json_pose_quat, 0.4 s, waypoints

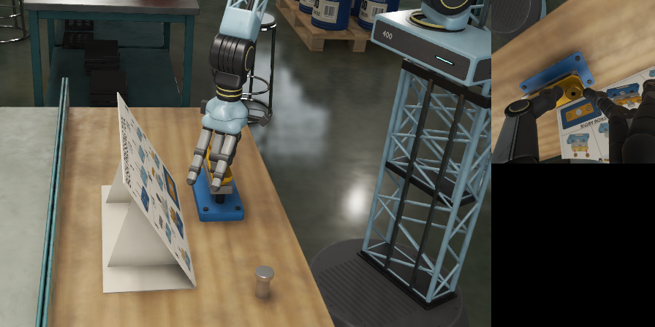R 727 6 135, 0 0 -100, 81 59 0, 36, tips 0 -31 176, 30 122 159, 0 28 178, -30 120 161. Camera 1528 1165 928, -52 -70 -49, -83 56 9
{"arm": {"position": [0.727, 0.006, 0.135], "rotation": [0.001, -0.454, -0.891, 0.000], "gripper": 0.036, "thumb": [0.000, -0.031, 0.176], "index": [0.030, 0.122, 0.159], "middle": [0.000, 0.028, 0.178], "ring": [-0.030, 0.120, 0.161]}}

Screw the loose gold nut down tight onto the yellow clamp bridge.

{"arm": {"position": [0.727, 0.005, 0.135], "rotation": [0.000, -0.073, -0.997, 0.001], "index": [0.030, 0.124, 0.157], "middle": [0.000, 0.029, 0.178], "ring": [-0.030, 0.122, 0.159]}}
